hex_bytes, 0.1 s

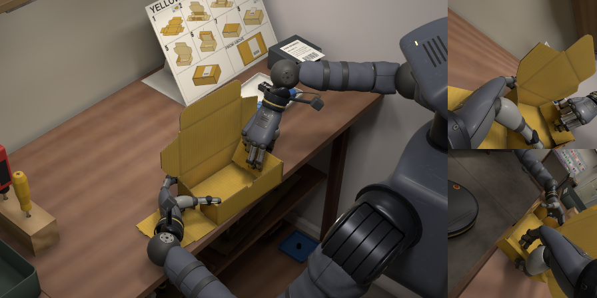R 108 1176 1361, 0 99 13, -56 11 -82, 31, tips 15 30 124, 24 77 125, 6 74 125, -10 40 64, -21 39 58. L -58 1170 1249, 69 13 71, 72 -3 -70, 96, tips 21 30 115, 23 -125 114, 5 -101 126, -10 -38 59, -21 -38 54. Base. Camera 1227, 0 64 76, 100 -1 0

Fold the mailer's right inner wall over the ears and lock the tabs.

8047FA80181E814800D977FF8057F28008008008007F07FA800800800800800800800800800800800800000800800800800800800800800800800800800800800800800800800
